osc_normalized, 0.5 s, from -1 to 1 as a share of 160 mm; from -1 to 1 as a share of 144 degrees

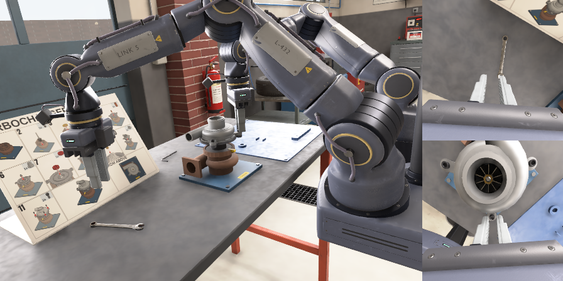R 430 47 137, 0 0 -100, 72 -69 0, 14. L 509 480 138, 0 -1 -100, 43 -90 1, 22. Base. Camera -55 775 394, 61 -73 -32, -78 -61 -10

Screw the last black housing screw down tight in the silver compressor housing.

[0.028, -0.009, -0.002, 0.000, 0.001, 0.277, 0.88, 0.000, 0.000, 0.000, 0.000, 0.000, 0.000, 0.60, 0.000, 0.000, 0.000]
